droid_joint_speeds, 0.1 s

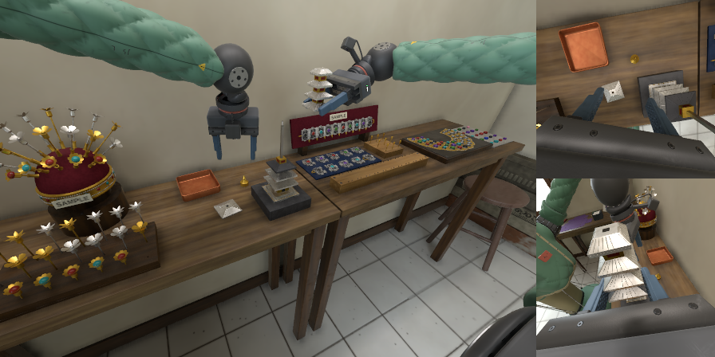R joints -8 111 11 111 -5 66 -86, 613 -392 1068, -1 91 -42, 100 1 0, 53. L joints 126 9 -110 104 -69 67 65, 656 -192 959, 20 -4 -98, -37 -93 -4, 74. Torso joints 458. Camera 141 -44 1237, 76 -35 -55, -42 -91 0

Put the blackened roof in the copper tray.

[0.17, -0.16, -0.15, -0.26, -0.14, 0.35, 0.02, 0.61, 0.47, 0.09, -0.13, 0.74, -0.55, -0.36, 1.13, 0.33, -0.002]
